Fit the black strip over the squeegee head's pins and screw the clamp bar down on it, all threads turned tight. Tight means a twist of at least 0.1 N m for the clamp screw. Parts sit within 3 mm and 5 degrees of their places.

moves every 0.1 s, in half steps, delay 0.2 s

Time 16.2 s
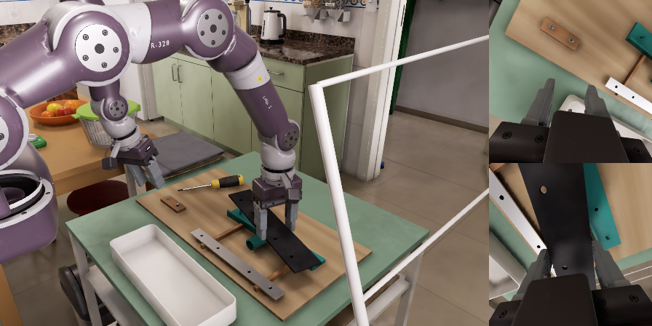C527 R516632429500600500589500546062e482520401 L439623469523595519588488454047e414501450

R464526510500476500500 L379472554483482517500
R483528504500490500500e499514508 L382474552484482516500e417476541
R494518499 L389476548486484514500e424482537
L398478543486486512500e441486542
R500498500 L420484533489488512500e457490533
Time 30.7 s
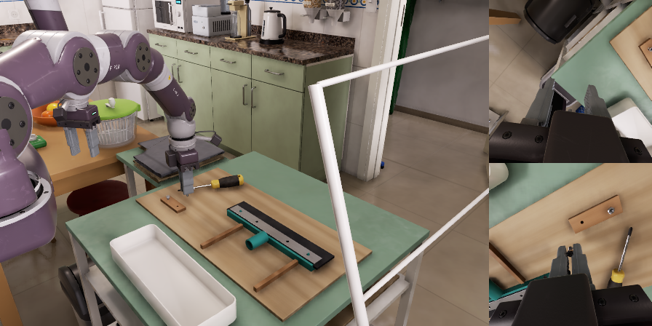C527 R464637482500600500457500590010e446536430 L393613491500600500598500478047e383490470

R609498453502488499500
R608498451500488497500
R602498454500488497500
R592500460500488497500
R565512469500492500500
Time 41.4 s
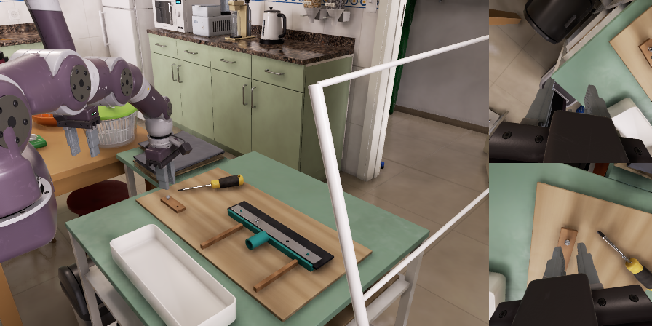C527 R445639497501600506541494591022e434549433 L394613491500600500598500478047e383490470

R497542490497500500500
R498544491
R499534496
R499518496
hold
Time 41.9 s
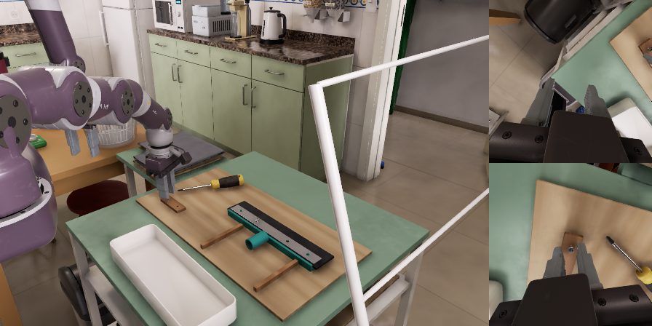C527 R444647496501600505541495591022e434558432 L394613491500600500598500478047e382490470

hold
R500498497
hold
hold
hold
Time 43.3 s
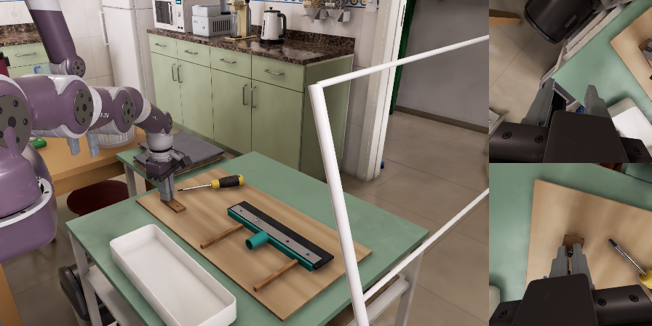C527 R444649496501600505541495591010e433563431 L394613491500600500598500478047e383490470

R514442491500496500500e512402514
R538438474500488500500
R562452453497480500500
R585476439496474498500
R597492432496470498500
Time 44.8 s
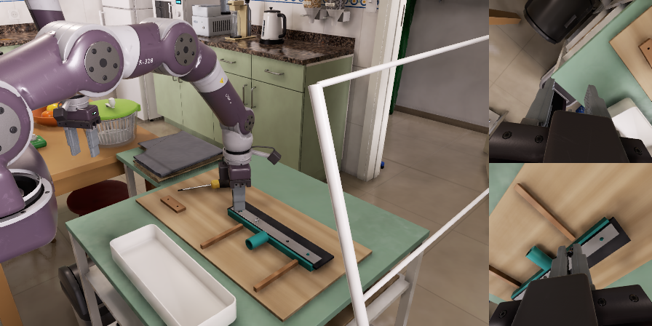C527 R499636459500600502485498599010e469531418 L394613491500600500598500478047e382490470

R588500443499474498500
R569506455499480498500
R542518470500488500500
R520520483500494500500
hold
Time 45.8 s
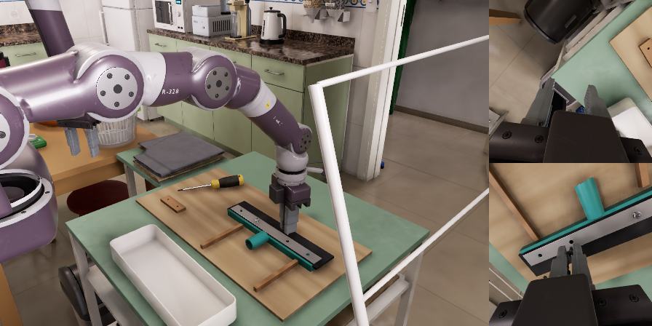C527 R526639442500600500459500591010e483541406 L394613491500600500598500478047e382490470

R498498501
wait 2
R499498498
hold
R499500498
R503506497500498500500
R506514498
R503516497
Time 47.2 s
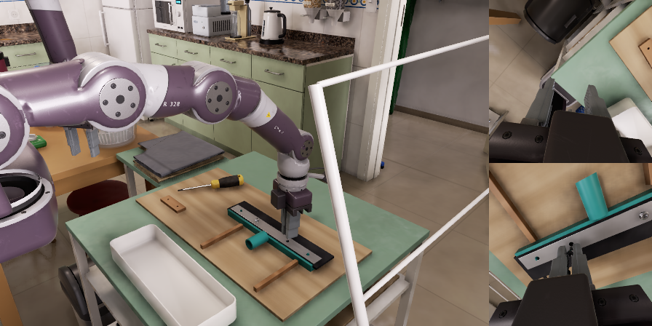C527 R527644442500600500458500591010e483547406 L394613491500600500598500478047e382490470

R496504498
R497504500
R499506498
R500508497
R500508497
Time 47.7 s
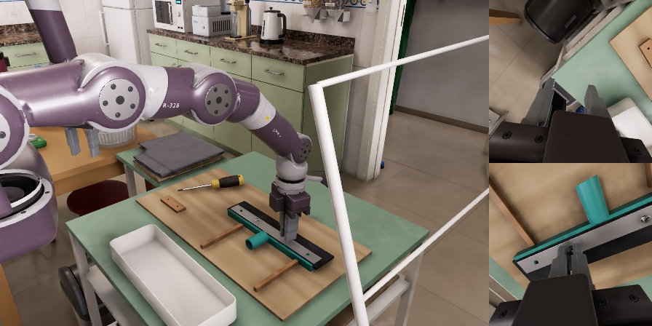C527 R526645442500600500458500591010e482548406 L394613491500600500598500478047e382490470

R499508498
hold
hold
hold
R499500498500550500500
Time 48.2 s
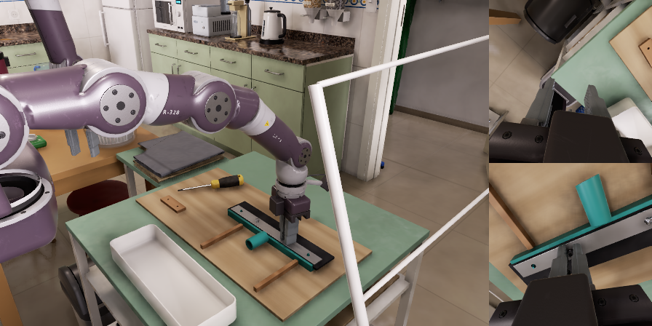C527 R526648442500600500458500591010e482551405 L394613490500600500598500478047e382490470

R497500500500598500500
R497500500500618500500
R497502500500618500500
R497502500500620500500
R497502500500618500500
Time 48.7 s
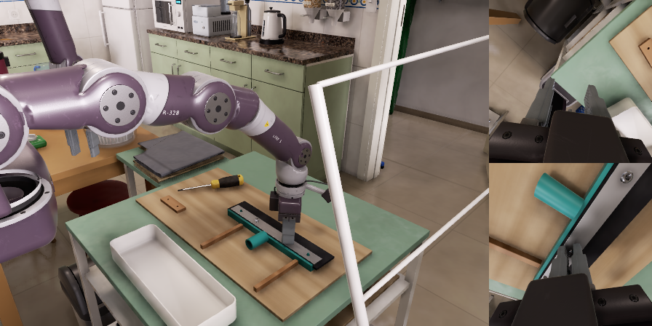C527 R526648442500600500525500597010e482551405 L394613490500600500598500478047e382490470

R499502498500620500500
R499502498498618501500
R499502498498620501500
R499502498499620498500
R499502498499618498500
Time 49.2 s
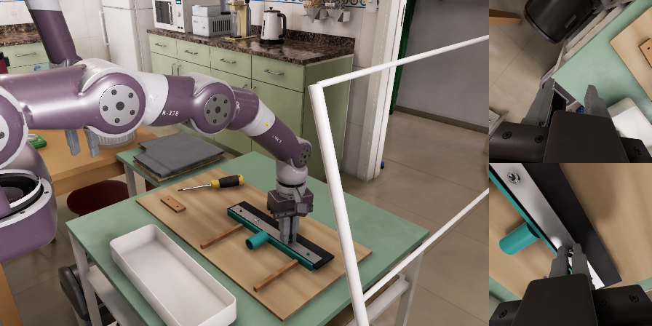C527 R526648442499600500598501521010e482551405 L394613490500600500598500478047e383490470

R499502498500618500500
R499502498500620500500
R499502498500618500500
R499502498500618500500
R500502497500620500500
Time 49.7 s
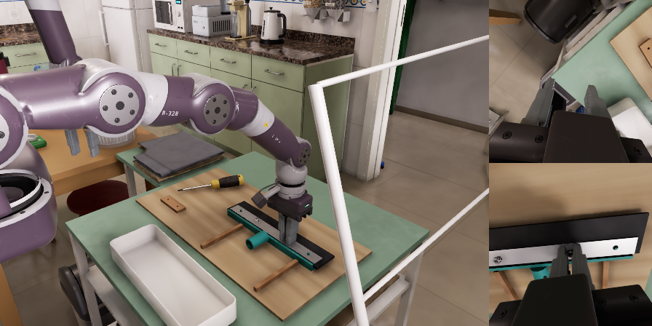C527 R526648442500600500563500422010e482552406 L394613491500600500598500478047e383490470

R499502496500620500500
R499502496500620500500
R499502496500618500500
R497500497499618498500
R497500497499618498500
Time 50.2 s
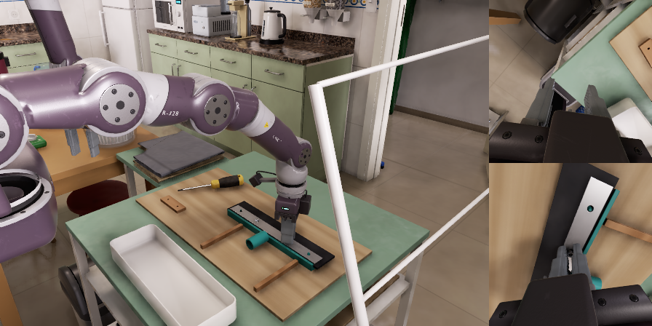C527 R526648442499600501458500409010e482552405 L394613491500600500598500478047e382490470

R497500497500620500500
R497500497500618500500
R497500497500618500500
R497500497500618500500
R497500497498610501500
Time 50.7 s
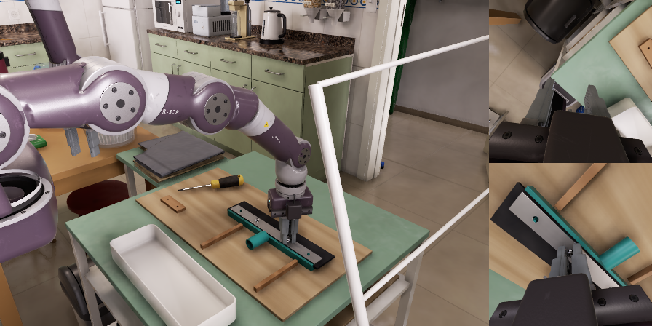C527 R526648442500600501400500497010e482551405 L394613491500600500598500478047e382490470

R497500497498570501500
R497500497500526500500
hold
hold
R497500497500498500540 L521506506502510499512
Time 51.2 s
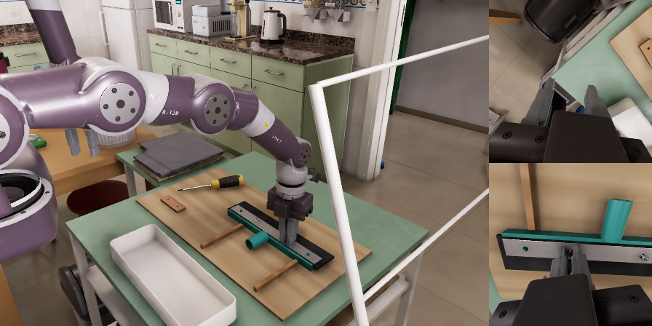C527 R526648442500600500419500558010e482552405 L394613491500600500598500478047e382490470

R497496497500498500540 L547514513504522499500
R499474498500496500540 L572522521507534496500
R497448500500486500516 L588526528509540495500
R488434502500454500500 L599528532509544495500
R478436502500422500500 L605530532508544494500
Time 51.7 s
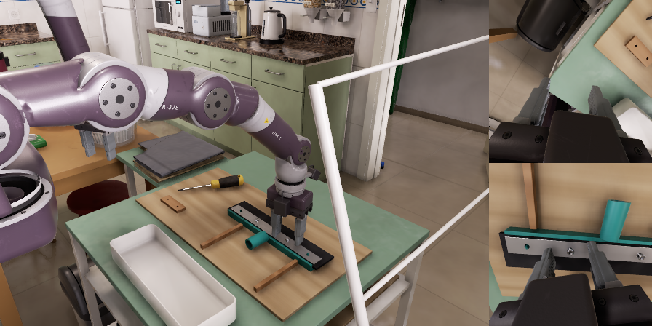C527 R526645442500600500417500556058e482549406 L405616494502600503592500460059e388493471

R474440501500406500500 L607530531509542492500
R473444502498402501500 L608530532512540493500
R473446502498400501500 L608530532510540494500
R474446503500398503500 L606532534509538492500
R474446503501398502500 L609532534509536489500
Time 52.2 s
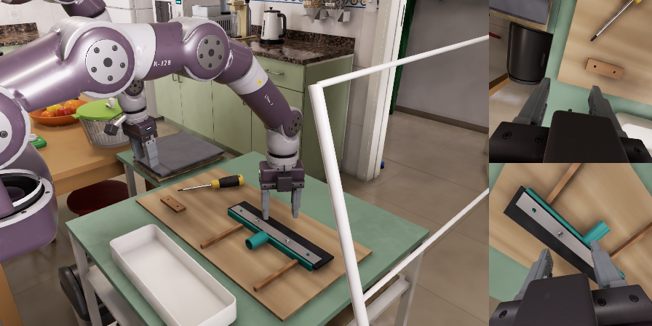C527 R520629443500600500401500485058e480530407 L434625503508599509570501428059e404506473

R474446503500398500500 L609530534508536488500
R473446502498400501500 L608528530507536486500
R473446502498398501500 L608528530506534485500
R473448502500400503500 L601528528504532486500
R474448503500400503500 L590524527503528487500
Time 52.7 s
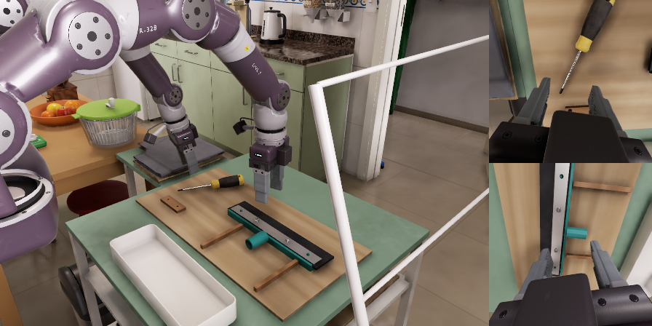C527 R514616444501600500454500411058e475515407 L463634511520597511542501409059e415524474

R474446503498398501500 L572518521501522489500
R474446503500398500500 L550512513502516490500
R471448503501400502500 L525504505
R473448502498400501500
R474446501498400501500 L500496500
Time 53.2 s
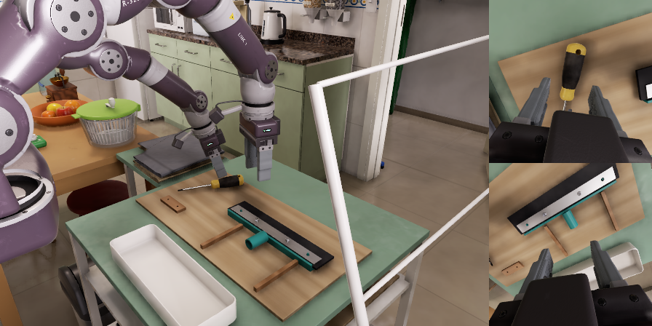C527 R507602445500600500544500410058e469503405 L482640517529595507523500403059e420546476

R474448503500402500500
R474452503500404500500
R476454502498408501500
R482462500498426501500
R487472500501448502500
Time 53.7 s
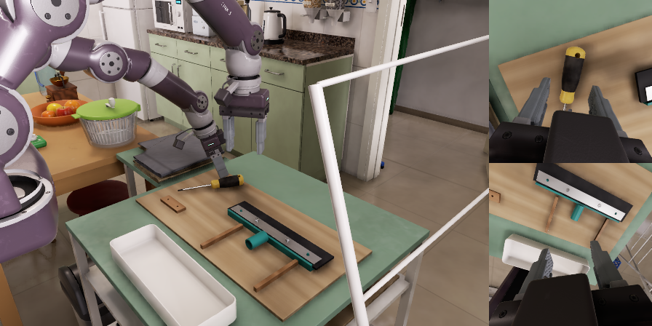C527 R500589446501600500598499480058e462493403 L483640517530595507523500403059e420548476

R492486499501472502500
R496494498
hold
hold
hold
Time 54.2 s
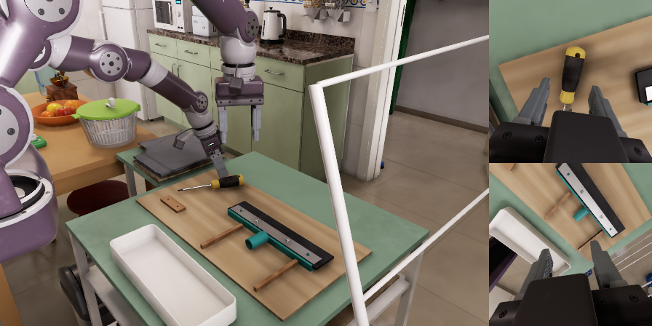C527 R498584446500600500599500513058e460490401 L483640517530595507523500403059e420548476

hold
L497496497
hold
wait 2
L492518496
L489538496500502500500
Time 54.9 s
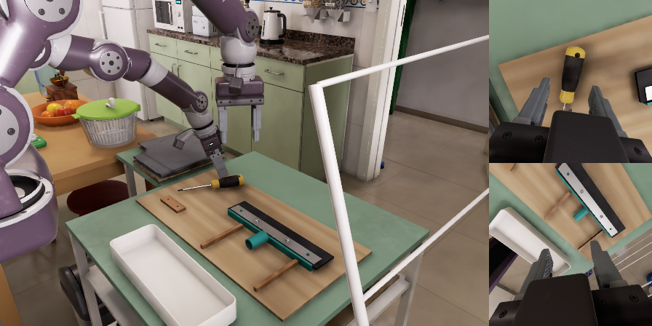C527 R498584446500600500599500513058e460490401 L483640517530595507523500403059e420547476

L492544496
L496540498
L502534499
L504528499
L503516497
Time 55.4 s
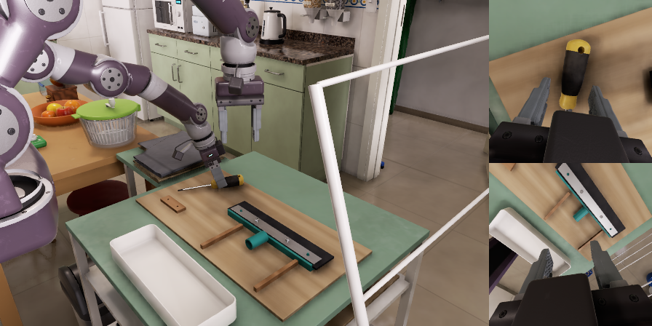C527 R498584446500600500599500513058e460490401 L482649517530595507522500402059e419556475

hold
hold
hold
L497502497500500500460
L497502497500500500460
L497502497500500500460
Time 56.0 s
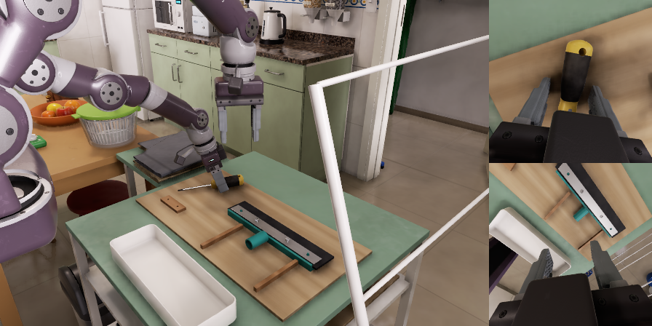C527 R498584446500600500599500513058e460490401 L483652517530595507522500402058e418564474

L497502497500500500468
hold
hold
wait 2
L497490497
L497468497
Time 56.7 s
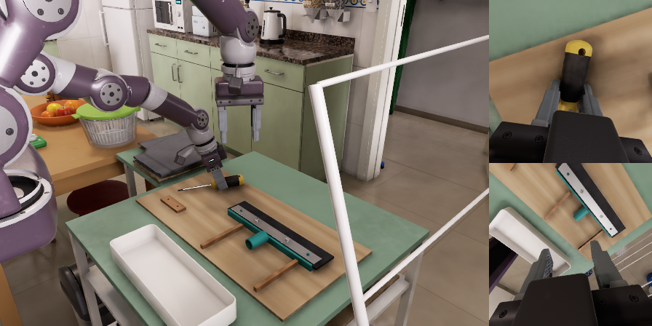C527 R498584446500600500599500513058e460490401 L483652517530595507522500402031e418564474

L501438492500496500500
L501418476500490500500
L503412453500480500500
L506422430498470501500
L515430418499470496500
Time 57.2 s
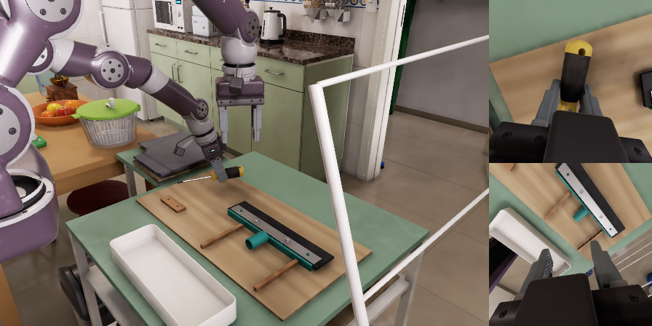C527 R498584447500600500599500513058e460490401 L483642515530595508525500403031e420548474

L518432415506476485500
L518440428512486477500
L515456449512496474500
Re501500502 L512470464512504474500e475488466
Re503498503 L510474471512506474500e454516460
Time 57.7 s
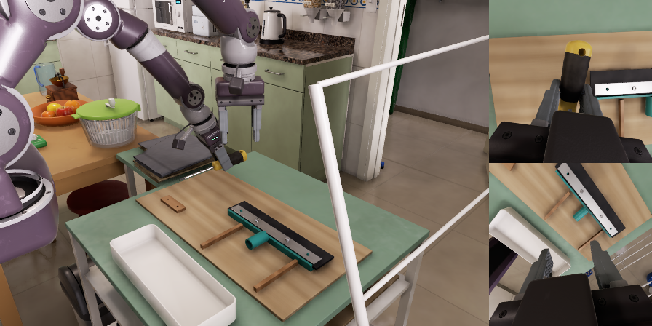C527 R498584446500600500599500513058e460490401 L487624495537591520546500411031e423521461

Re504500505 L510474471514506473500e454518460
L514474454518510462500e468512462
Re500502503 L522474430522514448500e478520458
L525476414525516440500
L524478410526518434500
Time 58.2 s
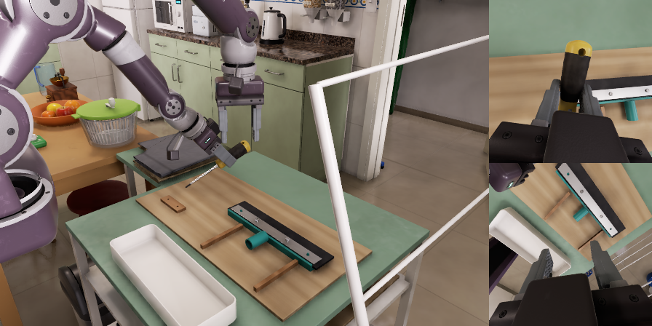C527 R498584446500600500599500513058e460489402 L491616486561574528541500409031e414521451

L522480411523520431500
L519480411520520434500
L517480411519520435500
L513482413516518435500
L508486428510516447500
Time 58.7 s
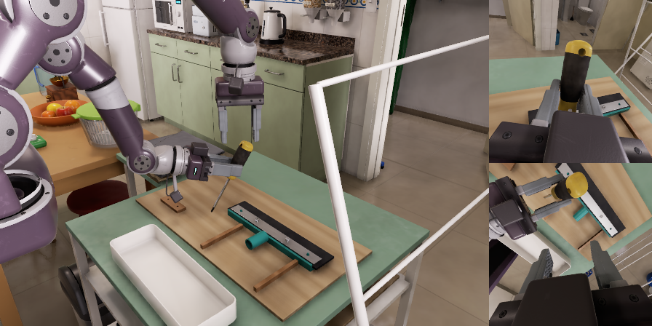C527 R498584446500600500599500513058e460489402 L497610463594520526526500404031e412537440

L504490445508512460500
L500492469505508475500
L497498487
L497498497
hold
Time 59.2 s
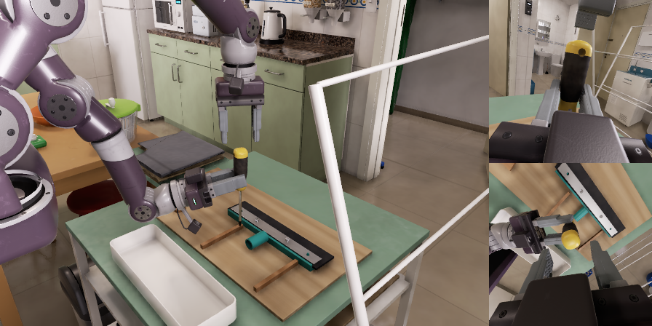C527 R498584446500600500599500513058e460489402 L500607447596476514514500401031e414559434

hold
hold
hold
L498500501
hold
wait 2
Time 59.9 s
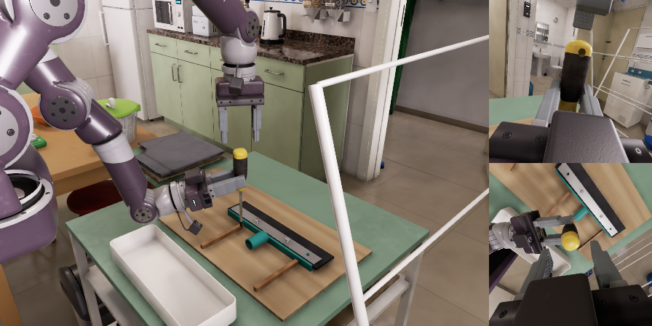C527 R498584446500600500599500513058e460489402 L500607447596476514514500401031e414560434

R498516501
R498534504
R498542504
R498542501
R497544500
R496544498
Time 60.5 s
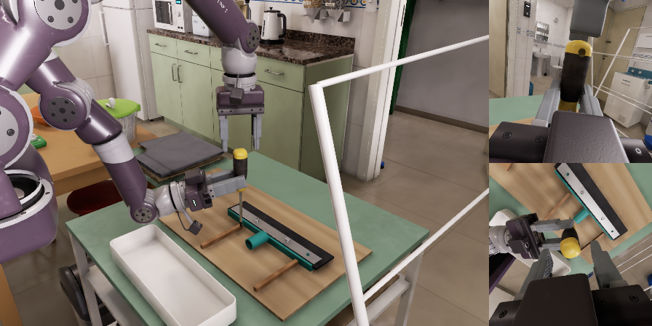C527 R498590447500600500599500513058e462493404 L500607447596476514514500401031e414560434

R496540498
R497532500
R497516500
hold
R499498498
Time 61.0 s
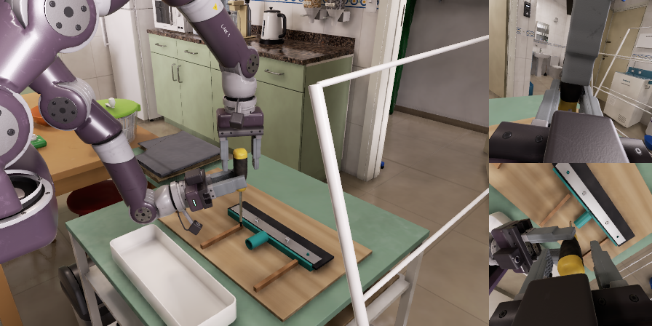C527 R498602447500600500599500513058e464499407 L500607447596476514514500401031e414560434

hold
R499498498500500500460
R497498500500500500460
R497498500500500500460
R497498500499500498490
R497498500499500498490
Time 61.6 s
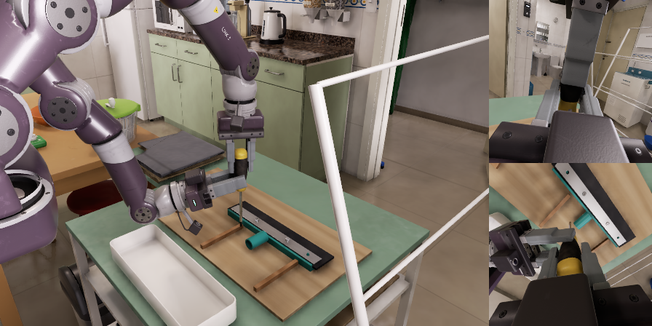C527 R498602447500600500599500513029e464499407 L500607447596476514514500401031e414560434

R499498498500500500490
hold
hold
R497498500 L497498500
hold
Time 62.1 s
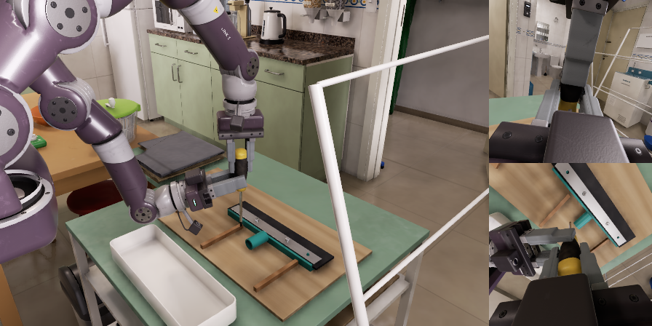C527 R498602447500600500599500513029e464499407 L500607447596476514514500401031e414560434

hold
hold
L497498500500500500527
hold
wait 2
L485496497
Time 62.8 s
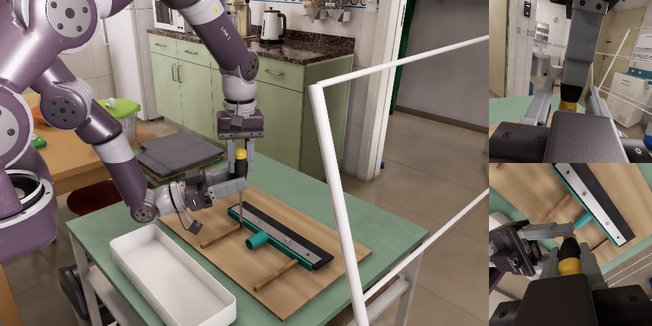C527 R498602447500600500599500513029e464499407 L500607447596476514514500401059e414560434

L460492492
L441494489498498504500
L437502487493494514500
R501498504502488499500e501504502 L457516489488490523500e500454482
R507498512502468499500 L492534494483486533500
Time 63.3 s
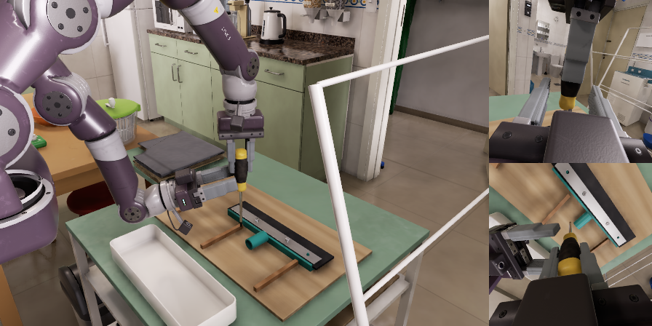C527 R498602447500600500599500513029e464500407 L493607446596478514514500401058e412556434

R514498520502446499500 L519544497478484539500
R517498527503428497500 L524548498478484542500
R518496531502416496500 L523548496478482542500
R518496534503414495500 L519546495478482542500
R517496533503414495500 L518544493476484543500
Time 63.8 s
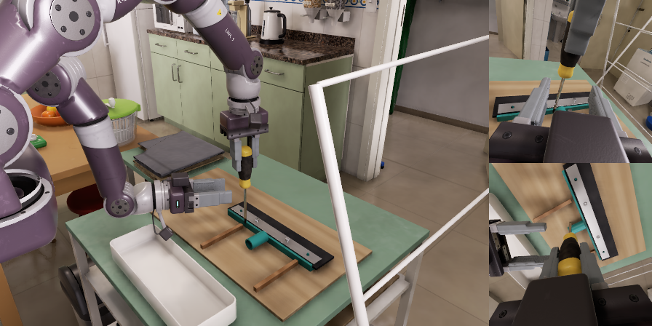C527 R501603451500600501587499548029e465503409 L491616444596511527528491404058e414545428

R518496531502418496500 L516546494478484545500
R516496528502428496500 L518546493479484544500
R511498519502446496500 L516546492478484545500
R506498513500466497500 L515544493476484543500
L512542493479484541500
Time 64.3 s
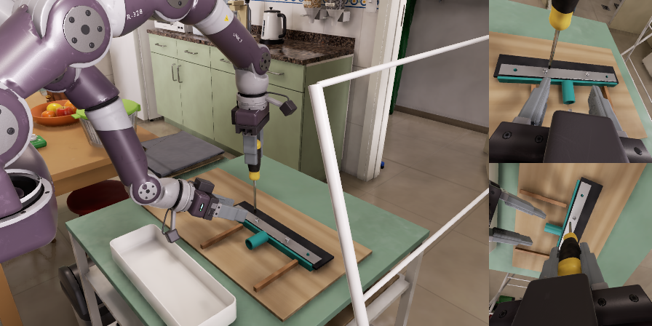C527 R506602460502600504530496595029e467509412 L497629443578552535547487413058e420538424

R497498500502496499500 L511536491481486537500
L506526492483490527500
R497496500500500500500 L503512495490494516500
R497496500 L500502497
L497498500498498501500
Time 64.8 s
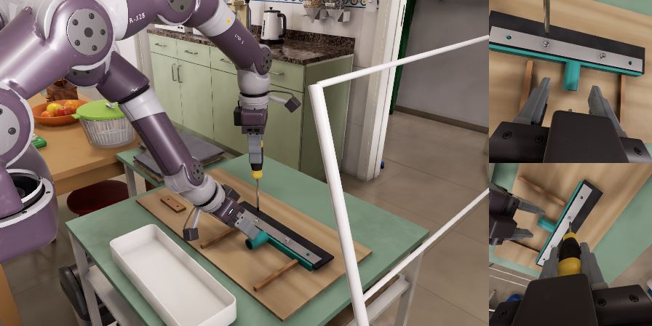C527 R507602461503600505515495599029e467510412 L501640441551580531562491422058e433536424

hold
hold
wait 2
R496498501
hold
hold
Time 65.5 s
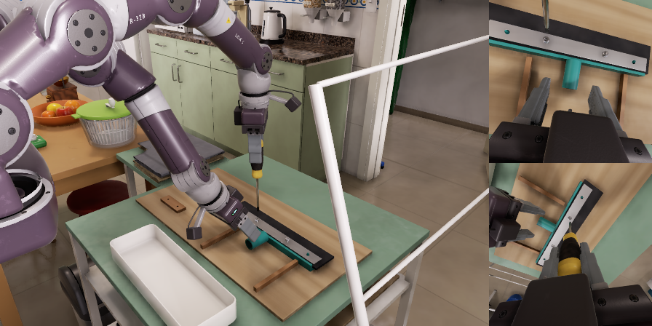C527 R507602461503600505515495599029e467510412 L501641440548583530563491423058e434536424

R497496500
hold
L500500500500500500488
L505514503
L512526508502500499500
L516528510
L516526510
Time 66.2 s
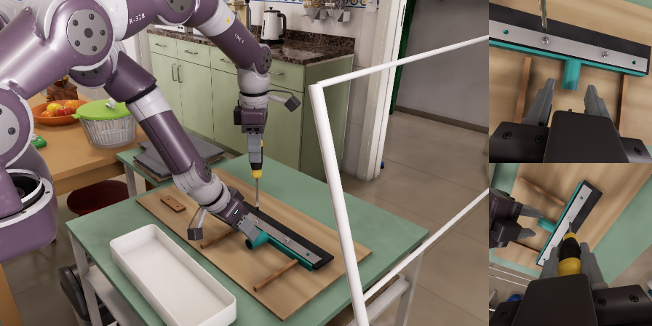C527 R507602461503600505515495599029e467510412 L502642441547583530563491423046e435537424

L515524508
L509520508
L504510505
hold
hold
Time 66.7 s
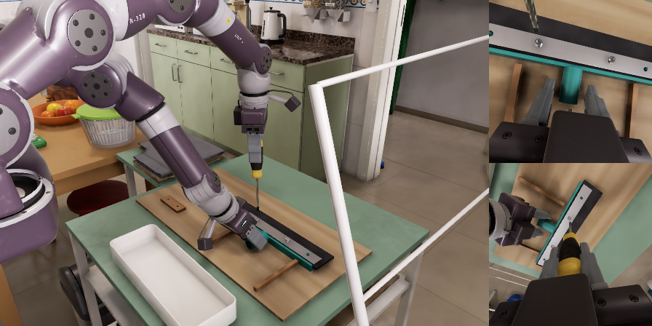C527 R507602461503600505515495599029e467510412 L506650443548582531564492423046e437547425

hold
hold
L497498500499500498475
hold
hold
hold
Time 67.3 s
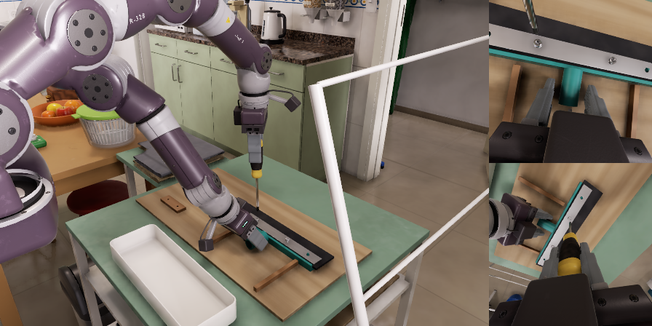C527 R507602461503600505515495599029e467510412 L507650443548582530563491423042e437547426

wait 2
R497508500498504501500
R498520501498508501500
R498522501498508501500
R497518503
R496514501500502500500
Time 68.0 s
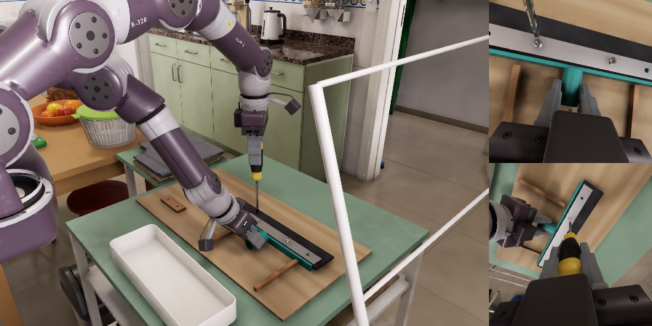C527 R507604462502600504518496598029e468512413 L507650443548582530563491423028e437547426

R496512498500508500500
R497506497501546502500
R497500497503586503500
R496498498501604502500
R497498500500608503500
